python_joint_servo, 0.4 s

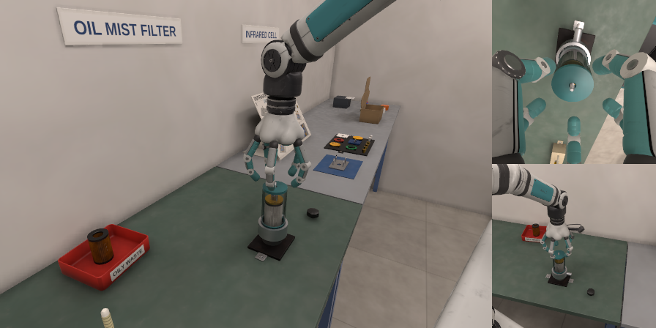R joints -5 13 112 0 54 -150, 534 39 197, 1 0 -100, -90 43 -1, 77, tips 0 -46 146, 44 -14 146, 27 38 146, -27 37 146, -44 -14 146. Torso joints 647. Base. Camera 152 486 483, 67 -62 -40, -67 -74 1
arm.servo_j([-0.081, 0.227, 1.955, 0.000, 0.949, -2.617])
arm.gripper.move(0.077)
arm.move_thumb(0.000, -0.046, 0.146)
arm.move_index(0.044, -0.014, 0.146)
arm.move_middle(0.027, 0.038, 0.146)
arm.move_ring(-0.027, 0.037, 0.146)
arm.move_little(-0.044, -0.014, 0.146)
torso.move(0.647)
base.move(0.000, 0.000, 0.000)

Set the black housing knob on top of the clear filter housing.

arm.servo_j([-0.011, 0.002, 2.177, 0.003, 0.853, -2.625])
arm.gripper.move(0.078)
arm.move_index(0.045, -0.014, 0.146)
arm.move_ring(-0.028, 0.038, 0.146)
